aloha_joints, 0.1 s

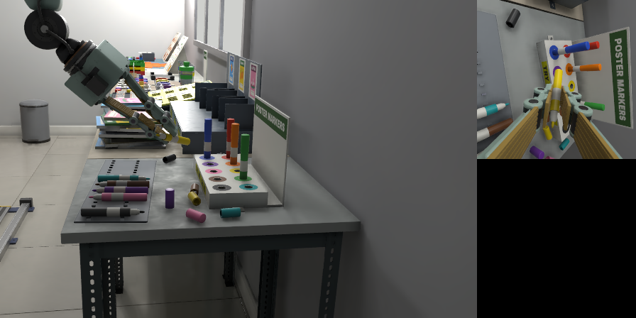R joints 22 51 123 -26 -43 -69, 863 -229 128, 75 2 -66, 64 -28 71, 16. Torso joints 194. Base. Camera 823 -1379 388, 18 94 -27, 98 -18 4
[0.387, 0.890, 2.147, -0.461, -0.750, -1.204, 0.09, 0.194, 0.000, 0.000, 0.000]

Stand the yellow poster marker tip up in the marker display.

[0.394, 0.898, 2.112, -0.504, -0.741, -1.337, 0.00, 0.194, 0.000, 0.000, 0.000]
